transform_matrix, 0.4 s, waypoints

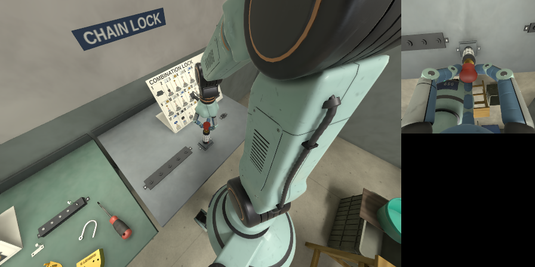R 289 -147 174, -1 0 -100, -55 -84 1, 28, tips 0 -21 146, 19 12 146, -20 12 146. Base. Camera 23 159 672, 41 -41 -82, -71 -71 0
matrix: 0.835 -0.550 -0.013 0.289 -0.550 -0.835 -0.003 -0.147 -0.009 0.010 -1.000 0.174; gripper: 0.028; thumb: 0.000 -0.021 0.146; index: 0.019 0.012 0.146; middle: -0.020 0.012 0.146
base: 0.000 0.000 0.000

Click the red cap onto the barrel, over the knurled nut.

matrix: 0.835 -0.550 -0.011 0.289 -0.550 -0.835 -0.004 -0.147 -0.007 0.009 -1.000 0.142; gripper: 0.013; thumb: 0.000 0.010 0.127; index: -0.017 -0.010 0.117; middle: 0.017 -0.010 0.117
